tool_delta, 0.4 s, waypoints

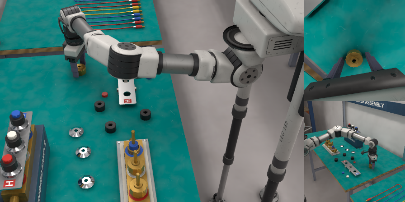R -273 940 1217, 0 100 0, -22 0 -98, 66. Base. Camera 959, 0 67 74, 100 0 0

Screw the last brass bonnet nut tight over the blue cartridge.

R500500500500500500470 B500500500
